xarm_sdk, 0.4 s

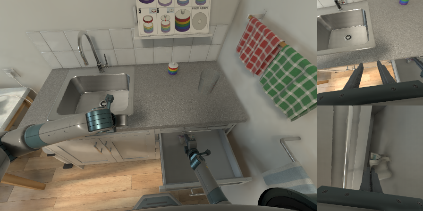R 557 -242 717, 86 0 -50, -50 0 -86, 4. L 512 157 1051, 50 0 -87, 0 -100 0, 50. Base. Head -5 52. Camera 129 -6 1660, 61 -5 -79, -9 -100 0
right.set_servo_cartesian([557.3, -242.1, 717.1, -120.3, 0.0, -89.9])
right.set_gripper_position(24)
left.set_servo_cartesian([511.8, 157.2, 1050.9, -180.0, -30.0, -0.2])
left.set_gripper_position(331)
base.move(0.0, 0.0, 0.0)
head.move(-5.1, 52.1)

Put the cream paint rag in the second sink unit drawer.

right.set_servo_cartesian([541.6, -242.4, 702.9, -122.4, 0.2, -90.5])
right.set_gripper_position(38)
left.set_servo_cartesian([512.0, 157.5, 1050.8, -180.0, -30.0, -0.2])
base.move(0.1, 0.0, 0.0)
